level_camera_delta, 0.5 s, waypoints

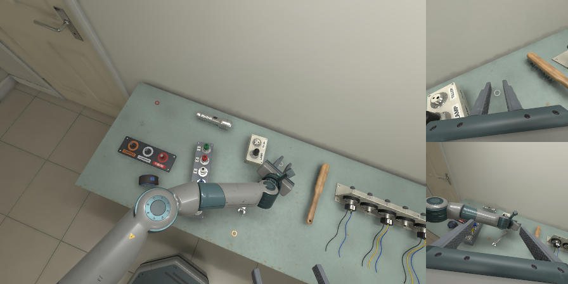R 182 488 -107, -7 50 86, 99 10 3, 128. L 343 817 223, 55 60 57, 72 0 -70, 32. Base. Camera 1656, 5 93 35, 100 -5 0

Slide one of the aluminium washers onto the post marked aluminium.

R500500500500500500500 L501510503501500500500
